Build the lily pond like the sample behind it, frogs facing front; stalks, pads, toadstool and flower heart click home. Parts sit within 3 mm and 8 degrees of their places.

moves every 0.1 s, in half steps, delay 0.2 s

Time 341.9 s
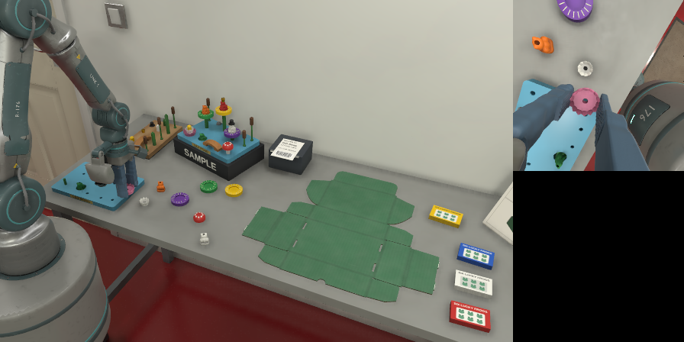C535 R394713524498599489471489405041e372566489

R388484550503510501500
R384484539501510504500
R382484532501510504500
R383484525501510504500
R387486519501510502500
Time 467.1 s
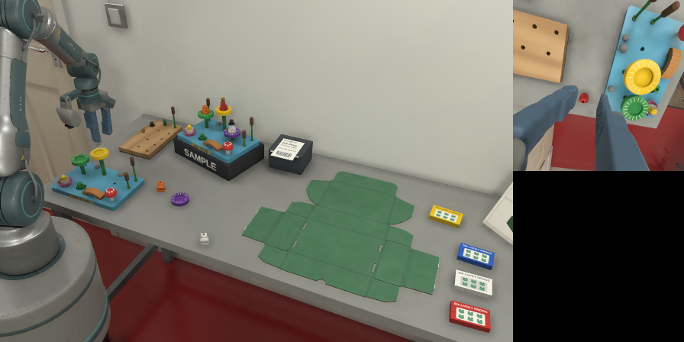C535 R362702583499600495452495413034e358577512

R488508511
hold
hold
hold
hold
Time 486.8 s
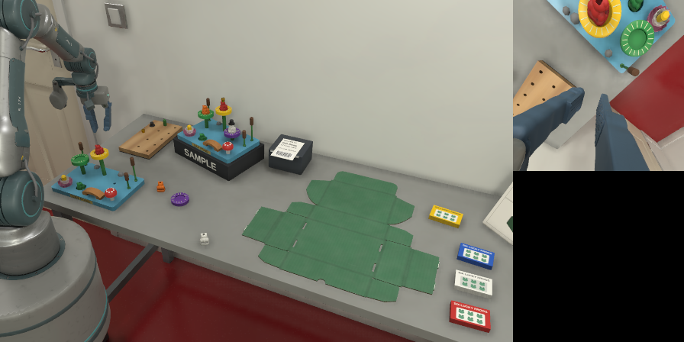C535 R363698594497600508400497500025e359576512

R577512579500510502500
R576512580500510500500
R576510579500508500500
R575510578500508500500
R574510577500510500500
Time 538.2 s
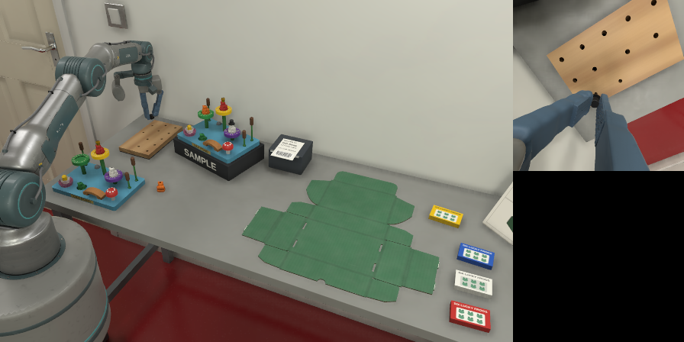C535 R395713640500600499405499468011e375629549

R494484448502520501500
R489480426502528501500
R487474408500536500500
R485474401500540500500
R487474397500542500500
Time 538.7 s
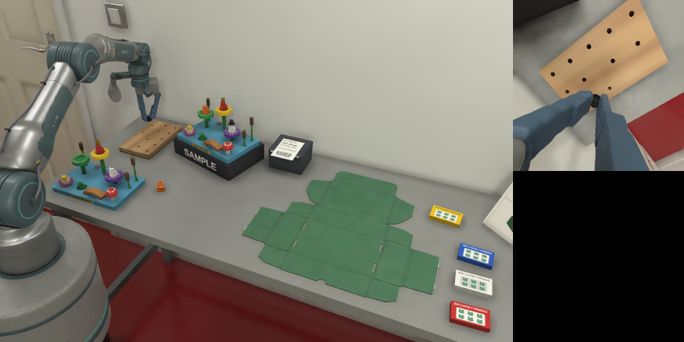C535 R393711631500600500402500480011e374614543

R486476397498542502500
R486476396498540502500
R485474399498540502500
R485474397498542500500
R484474399498542500500
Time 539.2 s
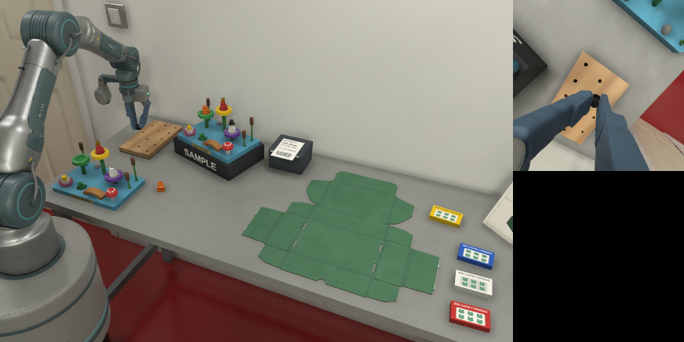C535 R389705606500600500401500516011e371590526

R486474397498540501500
R484474398499540503500
R485474398500542500500
R487476399500542500500
R485474398498540501500
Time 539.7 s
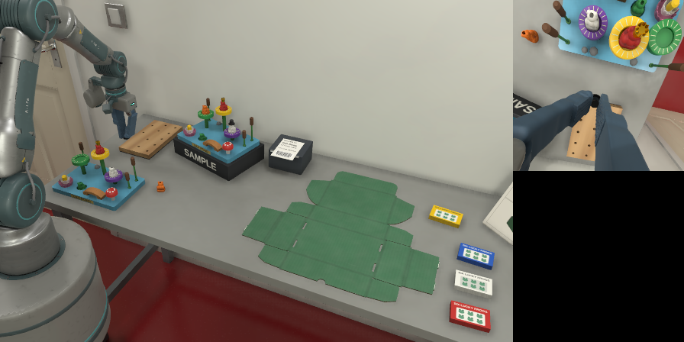C535 R385699581499600500414499551011e367574508

R485476399498540501500
R486484412499536501500
R492498432499528501500
R496512458497516500500
R498524479498508499500
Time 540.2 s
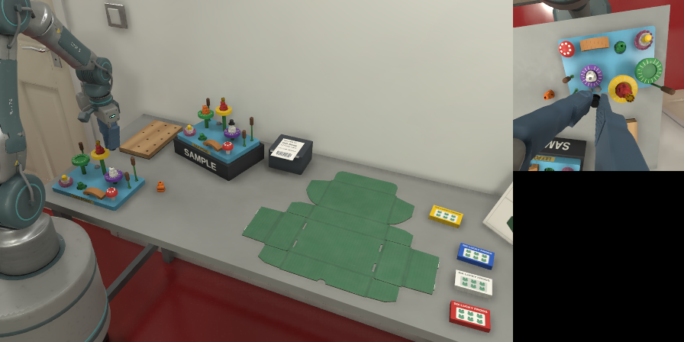C535 R382693556499600501437499578011e363564487

R499522492
hold
R499500497
hold
hold
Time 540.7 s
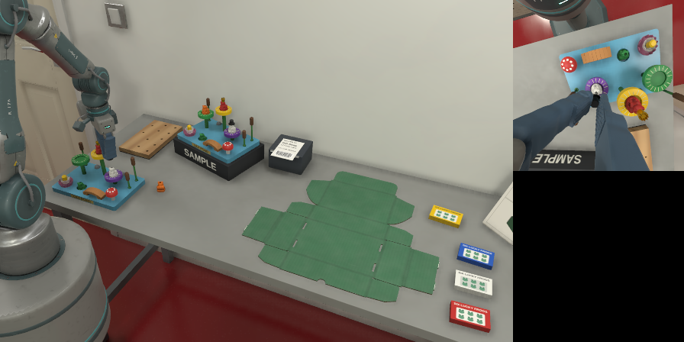C535 R381698550500600500444499583011e363564486

hold
hold
R500500500
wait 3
R498510499
R497522501
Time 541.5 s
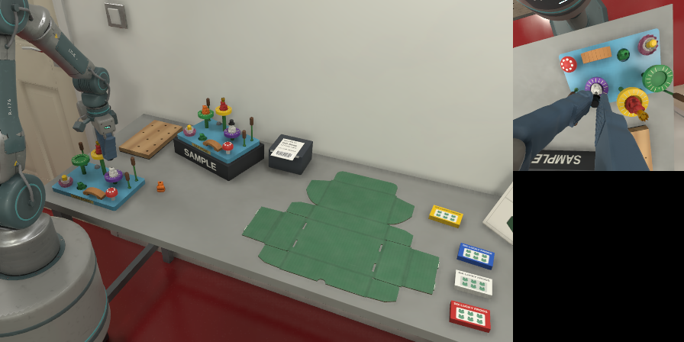C535 R381698551500600500444499583011e363564487

R499528502
R500522500
R498516499
R498512499
R499510497
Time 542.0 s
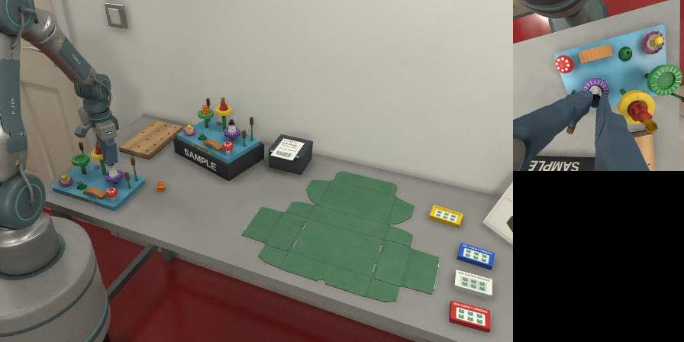C535 R381704551500600500444500583011e364566491

R501506498
R501502498
hold
hold
hold
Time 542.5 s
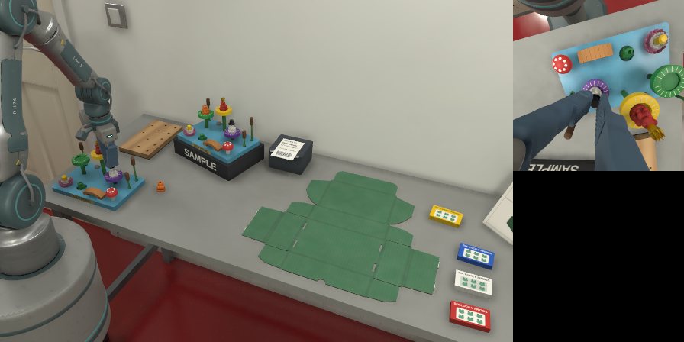C535 R381706551500600500444499583011e365567493

R498498499500500500508
hold
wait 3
R500496500
R500488500
R501474498500502500500
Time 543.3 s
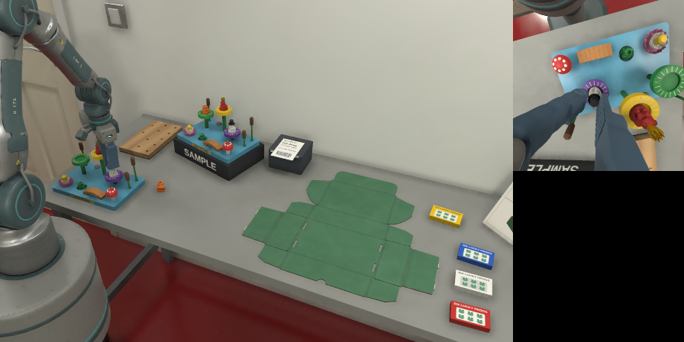C535 R381706551500600500444500583019e365567493

R514464497502508501500
R534462496502516501500
R555466496502526501516
R571474494502532501500
R580482495502538501500
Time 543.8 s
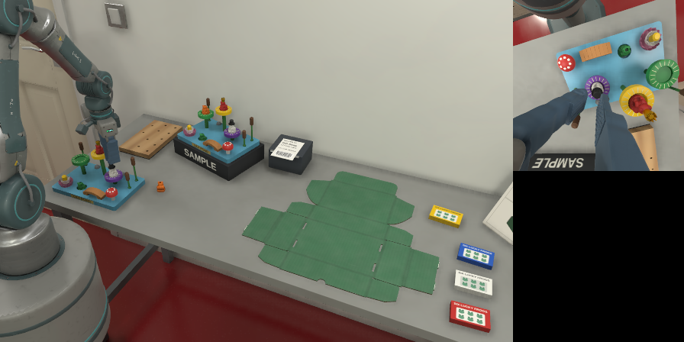C535 R384700551499600501448499586019e365565489

R584490495502540501500
R581504496503538499500
R575518495501534498500
R567532495500530498500
R561542496502528498500
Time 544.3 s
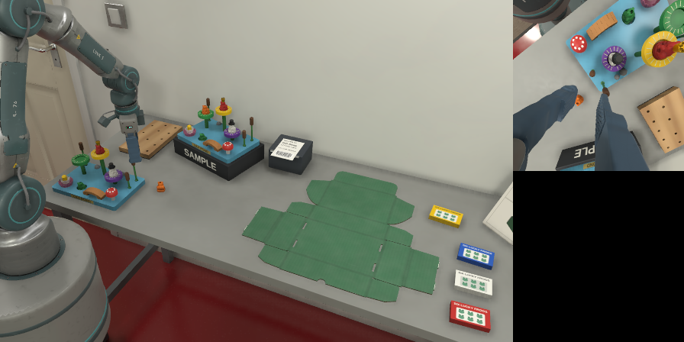C535 R403697551498600503478497597035e372566488

R551540496502524498500
R536530496502518498500
R520518496500510498500
R508506498
hold
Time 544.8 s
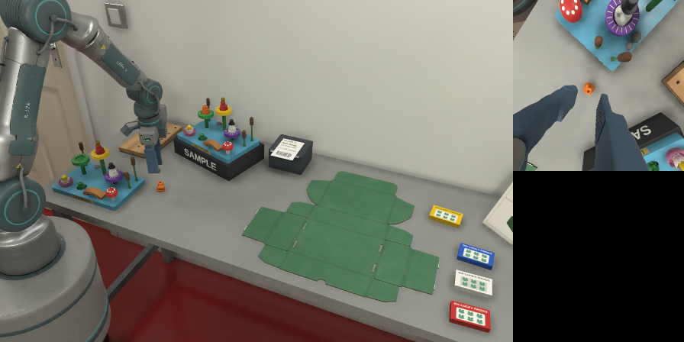C535 R418706550499600504501496600035e381570494

hold
hold
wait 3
R496498500
hold
R498498498
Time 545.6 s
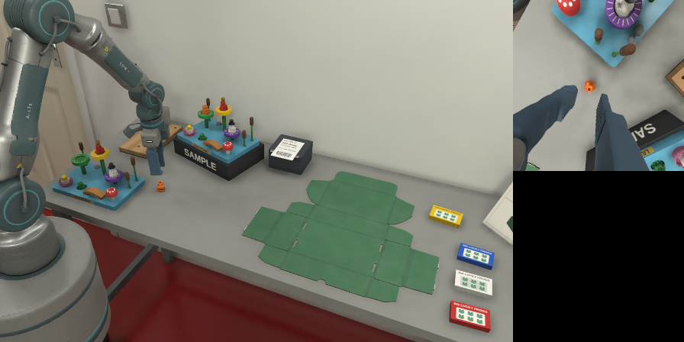C535 R419707550500600504502496600035e382571495

hold
R500500498
R498512498
R498528496
R498548494
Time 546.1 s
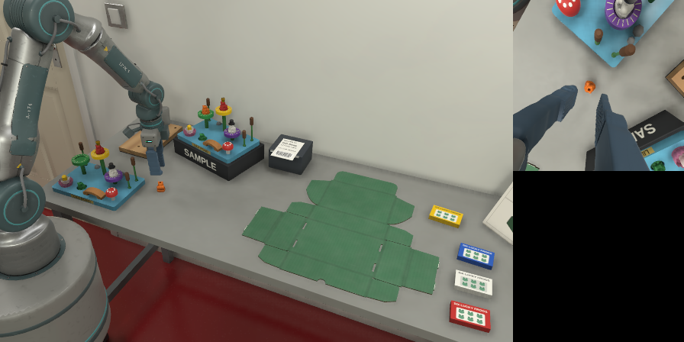C535 R419707550500600504502496600035e382571495

R498558494
R498558496
R500550498
R500536498
R500524498
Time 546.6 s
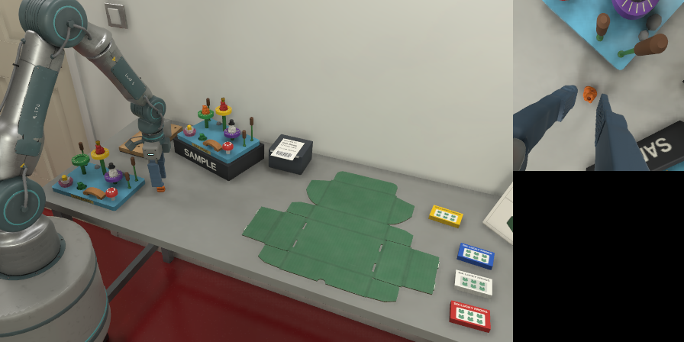C535 R418721549500600504502496600035e388577503

R498510496
R498502494
hold
hold
hold
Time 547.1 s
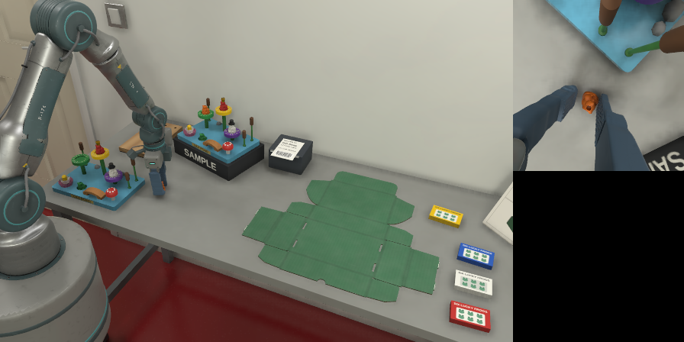C535 R418725549500600504502496600035e389579505

R498498500500500500483
hold
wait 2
R500498498
hold
hold
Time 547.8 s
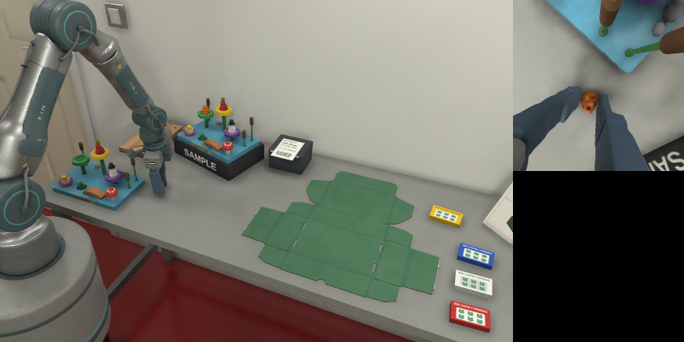C535 R418725548500600504502496600023e389579505

hold
R498492498
R498480498
R498464498
R498452498
R498458498
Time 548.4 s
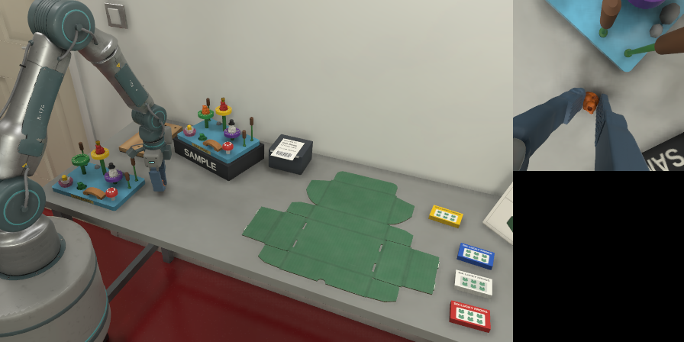C535 R418723548500600504502496600023e389578504

R500476500
R500494500
hold
hold
R490482500502492500500
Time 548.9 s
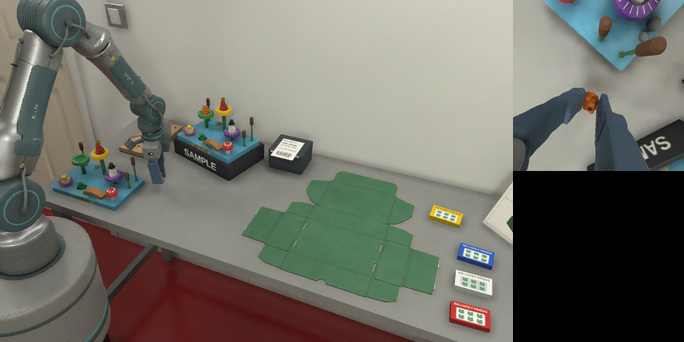C535 R419717548500600504502496600023e386575500

R480464502502480500500
R470444504500470500500
R466436505500464500500
R463432504500460500500
R461434504500458502500
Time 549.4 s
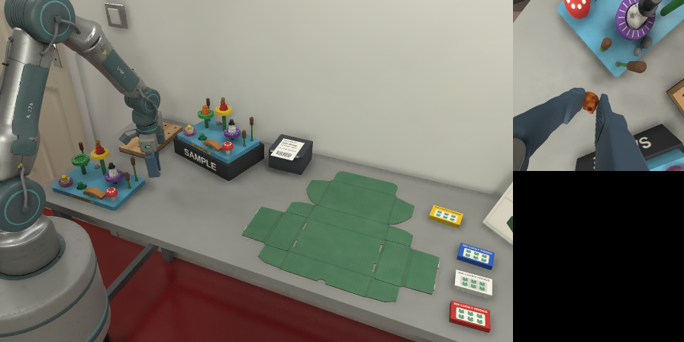C535 R414709549500600505487495599023e382572496

R462448505500458502500
R464464507499460502500
R463478506500460500500
R463482506502460501500
R462486505502458501500
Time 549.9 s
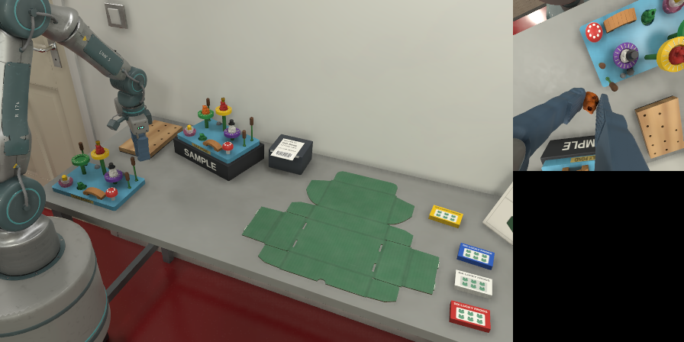C535 R404696551497600504449495586023e372566488

R462486505502458501500
R462488505500458500500
R463486507500460500500
R463486507499460501500
R464486506500460503500
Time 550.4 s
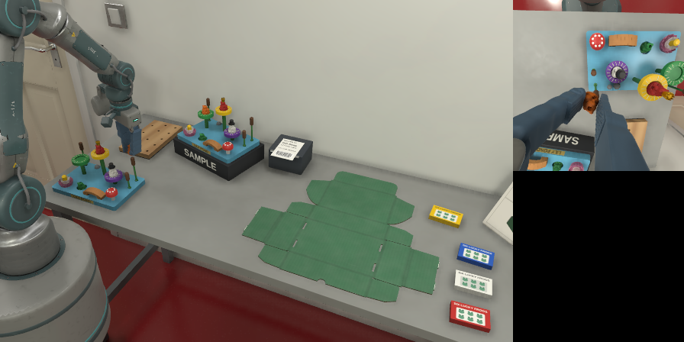C535 R396693553496600504424495565023e369565486

R465486505501460502500
R463486503501460502500
R461486503500458500500
R464486506500458500500
R464486507500460500500
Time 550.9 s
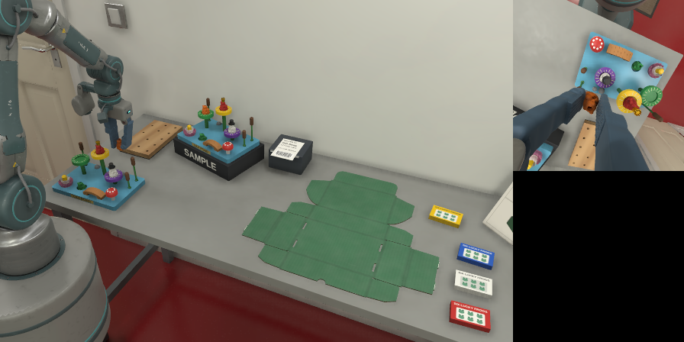C535 R387690555494600502406494534023e366564485

R464486504500460502500
R464486504500460502500
R464486505500458502500
R464486506500458500500
R464488506500460500500
